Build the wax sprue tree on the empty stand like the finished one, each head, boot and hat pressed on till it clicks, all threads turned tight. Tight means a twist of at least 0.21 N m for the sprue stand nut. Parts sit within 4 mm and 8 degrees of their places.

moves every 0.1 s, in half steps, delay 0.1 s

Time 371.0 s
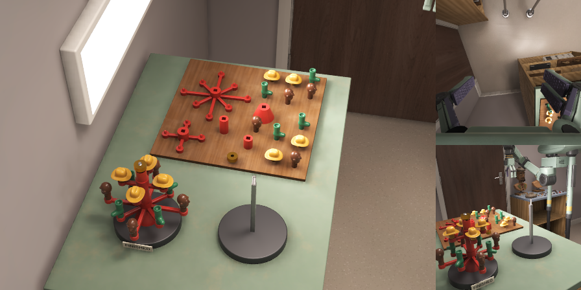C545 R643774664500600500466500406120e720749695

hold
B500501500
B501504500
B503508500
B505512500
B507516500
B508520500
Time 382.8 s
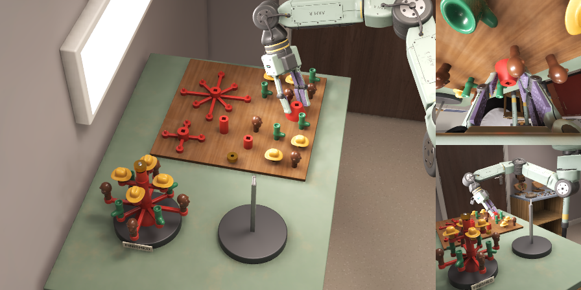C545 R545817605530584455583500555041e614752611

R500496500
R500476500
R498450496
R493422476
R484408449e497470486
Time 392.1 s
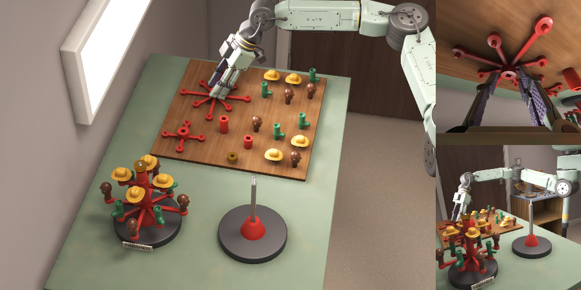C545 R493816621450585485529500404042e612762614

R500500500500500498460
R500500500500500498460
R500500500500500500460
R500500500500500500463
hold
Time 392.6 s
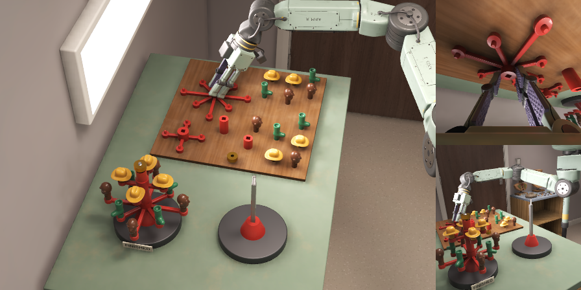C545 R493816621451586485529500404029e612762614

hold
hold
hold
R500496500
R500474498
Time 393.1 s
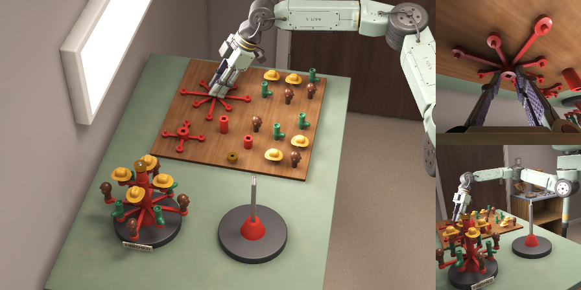C545 R493816621451586485529500404028e612762614

R502446494500498502500
R505416474500490500500
R510396450500480500500
R513398422500470500500
R518406403500460500500
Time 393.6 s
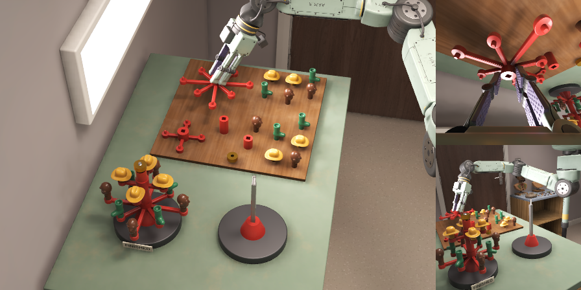C545 R495795611453586479541500409028e613753611

R518420393500452500500
R520428385498446500500
R520438379498442500500
R523444375498440500500e458502492
R523448371498438500500e442520494
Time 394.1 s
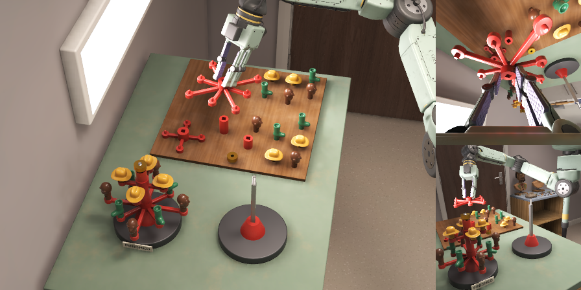C545 R501776581468586459579501439028e607749608

R523454373498438498500e434518488
R523460369500438500500e431506479
R525464369500440500500
R525468369498442500500
R525472371498444500500
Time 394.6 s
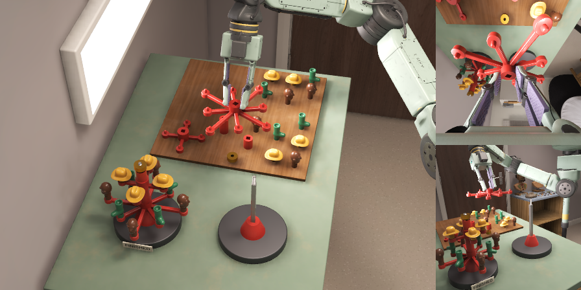C545 R507765547494586449599500489028e590750602

R525478369500448500500
R525482369500454500500
R525488369498462500500
R523498377498468500500
R518506403498480500500
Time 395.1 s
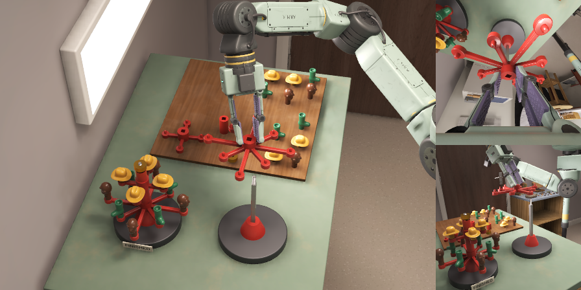C545 R514762513515586451596500529028e573746589

R510510434500492500500
R505508466
R500502490498500500500
hold
hold
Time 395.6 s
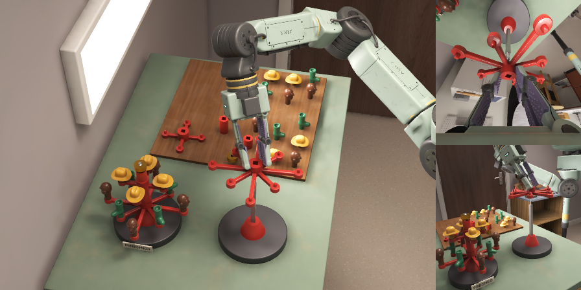C545 R515763504517585451595500533028e570746586

hold
R500512500502502500500
R500524500
R500530500
R500528500
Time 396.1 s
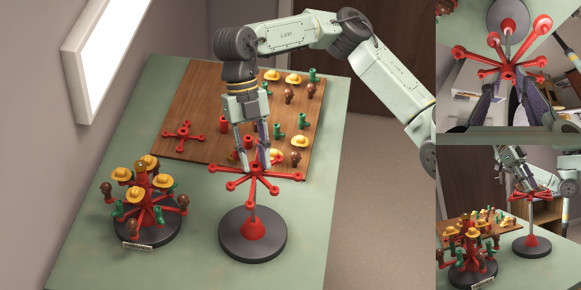C545 R515767504516586451595500532028e570747587

R500526500
R500526500
R500526500
R500524500e498518508
R500514500
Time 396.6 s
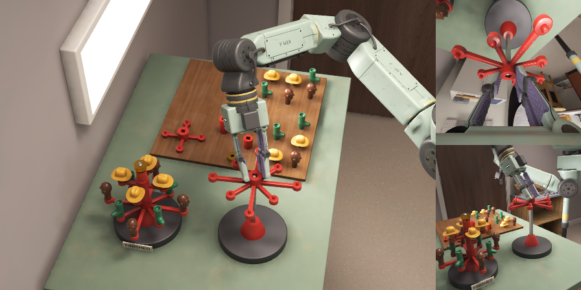C545 R515774504516586451595500532028e570751590

hold
R502500500
hold
R502504500
R502524500
R502550500
R500578500
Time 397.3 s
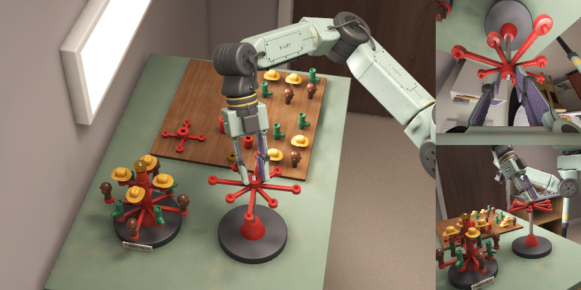C545 R515778504516586451595501532028e570754591

R502594500
R502598500
R502592500
R502566500
R502540500
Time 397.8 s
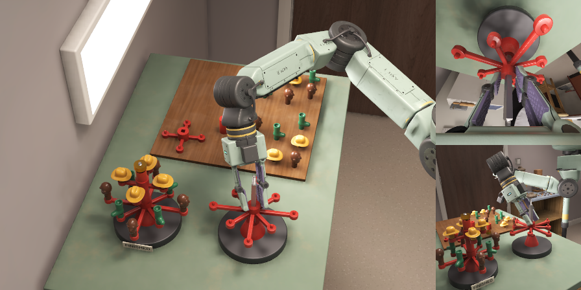C545 R515801504516586451595500532028e570764595

R502518500
hold
hold
R502502500500500500511
hold
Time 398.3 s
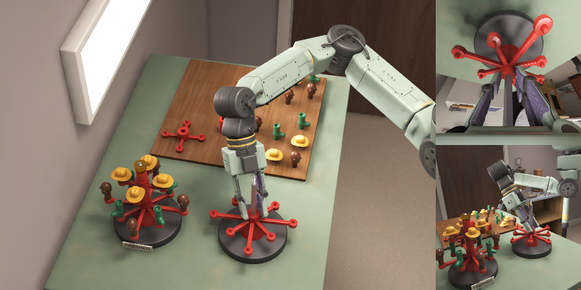C545 R515805504516586451595500532029e570765595

hold
hold
R500498502
R498482512502498500500
R493468528502494500500
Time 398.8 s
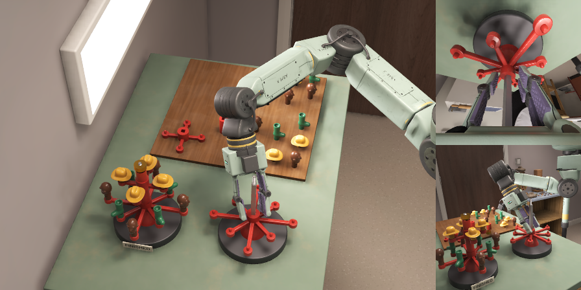C545 R515804504516586451595500532040e570764595

R488468562508484504500e504490500
R483478593514472507500
R478486613518460509500
R476492621520452511500
R475498623521446515500e504478496
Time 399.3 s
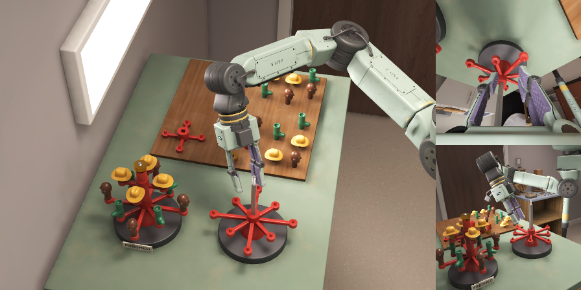C545 R511798525521591464585501553040e572762595

R475502627523442519500e516466501
R475504627521442521500e522472507
R473506627519442523500
R473512627515442525500
R473514627513446525500
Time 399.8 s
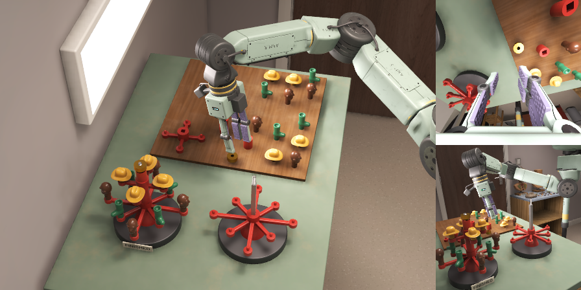C545 R504799558515598491547501588040e578758598

R476518617509454520500
R476524611507460518500
R481530583505474514500
R488530556504486508500
R493518526502492504500
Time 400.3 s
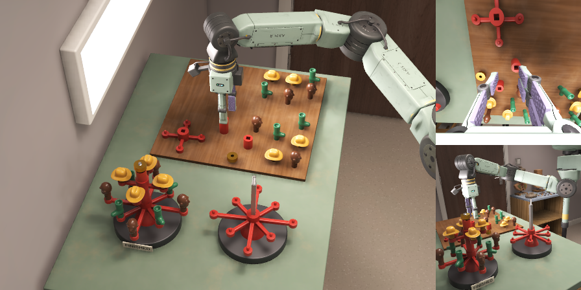C545 R499804585501600500515500599040e584763604

R498506508
hold
hold
R500518500
R502532498
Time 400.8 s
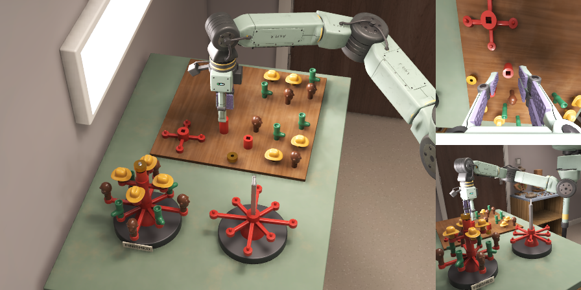C545 R498806587500600500513500599040e585764605

R502536498
R500528500
R500516500
hold
hold
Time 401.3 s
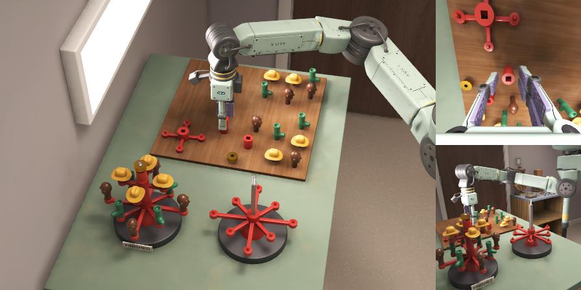C545 R498813587500600500513500599040e586766606

hold
R500500500500500500460
hold
hold
hold
hold
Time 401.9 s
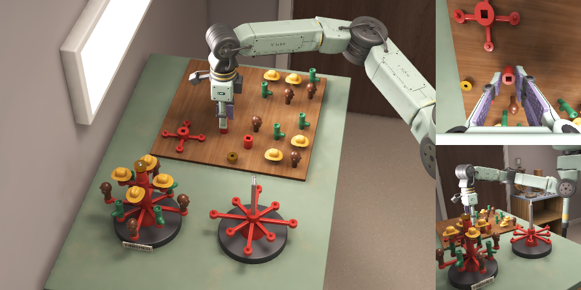C545 R498813587500600500513500599023e586766606

hold
hold
hold
R500488498
R502466494
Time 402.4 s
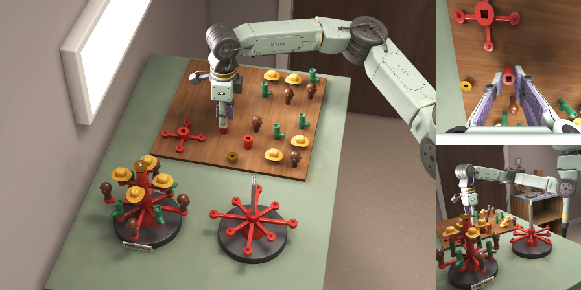C545 R498812587500600500513500599022e586766606

R505444474
R510432448
R513428426
R515430418
R517434415
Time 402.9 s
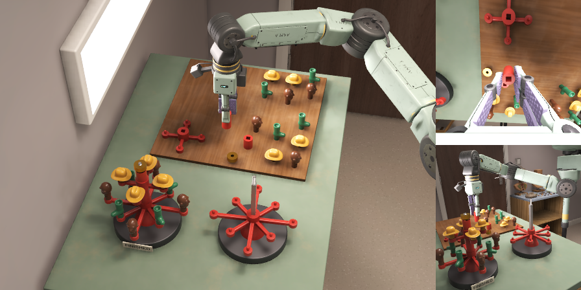C545 R501795573500600501513500599022e584757602

R517438413
R517440409
R517442411
R517444411
R519444407498502500500
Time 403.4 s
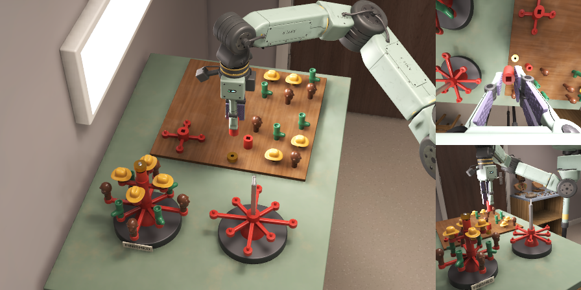C545 R506779549500600500513500599022e579746594

R519448409
R517450407
R518452405e470470451
R518456405e470472449
R520460401
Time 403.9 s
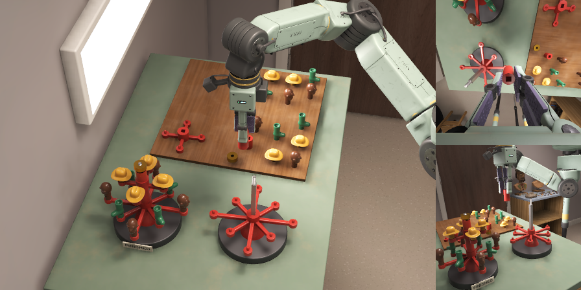C545 R511766524500600500514500599022e572737582

R520464399
R517474409e460494448
R515486426e459510460
R510496452
hold
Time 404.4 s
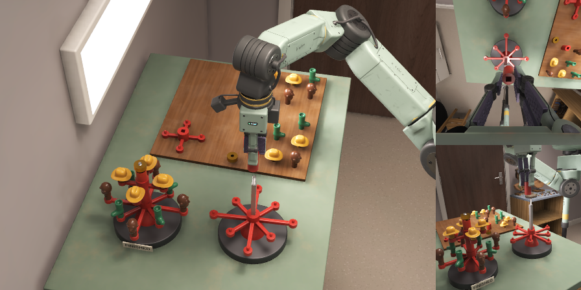C545 R515761503500600500514500599022e564735570

hold
hold
R498502500
R500508500
R500518500
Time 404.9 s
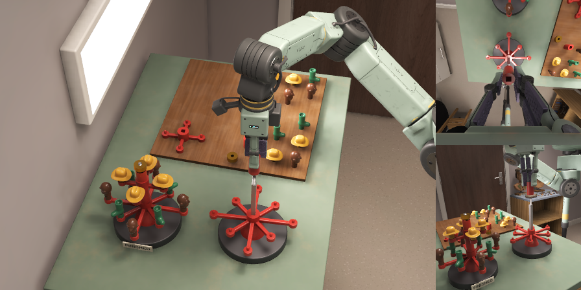C545 R515761502500600500514500599022e564735570

R500526500500502500500
R500528500
R500526502
R500526502
R500526500
